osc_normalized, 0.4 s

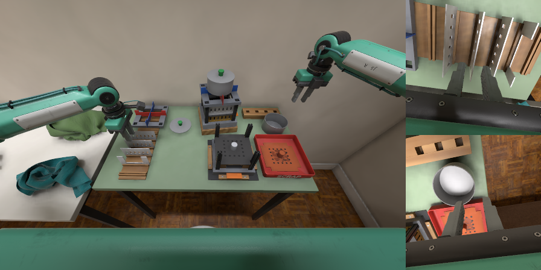R 657 -414 185, 0 0 -100, -1 -100 0, 30. L 525 304 99, 0 -1 -100, -100 2 0, 26. Base. Head 0 50. Camera 132 0 574, 64 0 -77, 0 -100 0

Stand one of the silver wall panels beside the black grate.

[0.000, 0.000, 0.000, 0.000, 0.000, 0.000, 0.46, -0.004, 0.004, -0.044, 0.000, 0.000, 0.000, 0.53, 0.000, 0.000, 0.000, 0.000, 0.000]
